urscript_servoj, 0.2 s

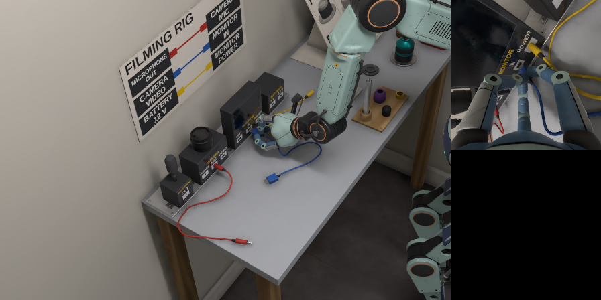R joints -22 47 115 -128 51 -14, 563 83 44, 77 -33 -55, -52 20 -83, 6, tips 0 -3 139, 15 2 145, -15 2 145. Torso joints 280. Base. Camera 233 1287 1309, 24 -64 -73, -96 -25 -9
servoj([-0.3831, 0.8223, 2.0069, -2.2351, 0.8972, -0.2359])
rq_move(244)
set_thumb([0.000, -0.003, 0.139])
set_index([0.015, 0.002, 0.145])
set_middle([-0.015, 0.002, 0.145])
set_torso([0.280])
set_base([0.000, 0.000, 0.0000])

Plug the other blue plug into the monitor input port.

servoj([-0.3726, 0.8255, 1.9907, -2.2395, 0.8873, -0.2455])
rq_move(217)
set_thumb([0.000, 0.010, 0.130])
set_index([-0.019, -0.012, 0.118])
set_middle([0.020, -0.012, 0.118])
set_base([0.000, 0.000, -0.0004])
